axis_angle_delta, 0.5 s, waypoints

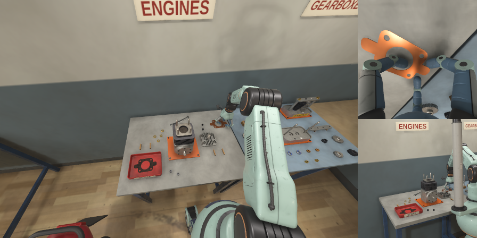R 574 -228 -1, 0 -1 -100, -2 -100 1, 42, tips 0 -29 132, 25 14 132, -25 14 132. Base. Head -8 50. Camera 47 199 744, 64 -9 -76, -14 -99 0

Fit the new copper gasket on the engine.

position: 0.0 0.0 -0.1; rotation: -0.23 0.97 -0.07 0.1; gripper: 1.0; thumb: 0.0 1.2 -0.1; index: -1.2 -0.7 -0.1; middle: 1.2 -0.7 -0.1
base: 0.0 0.0 0.0
